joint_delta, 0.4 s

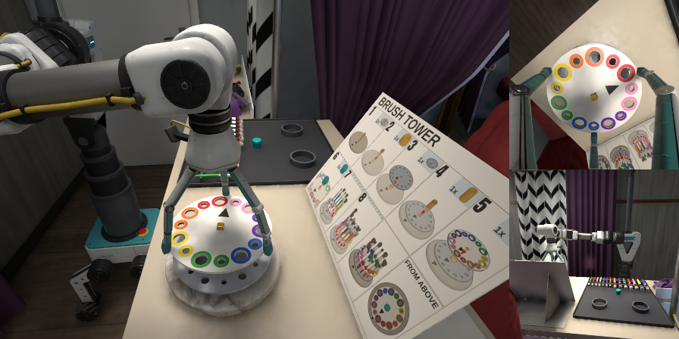R joints 130 84 -117 76 -89 98 149, 467 -608 97, -1 0 -100, 92 38 -1, 175, tips 0 -97 198, 84 49 198, -85 49 198. Torso joints 283. Base. Camera 489 -973 466, 9 83 -56, 99 -11 0

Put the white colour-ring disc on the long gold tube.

R497501499501500496501495t500499500i500501500m499500500 B500500500
